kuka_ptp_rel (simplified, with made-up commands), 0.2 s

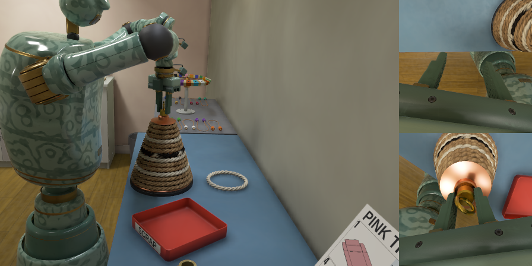R joints 122 6 -99 103 -97 94 -169, 375 45 287, 0 1 -100, 81 -59 0, 28. L joints 146 65 -112 126 159 -119 89, 357 282 369, 1 0 -100, -19 -98 0, 58. Torso joints 301. Base. Camera 438 -1167 598, 6 95 -31, 100 -4 6

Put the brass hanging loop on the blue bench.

R: GRIP(16.7)
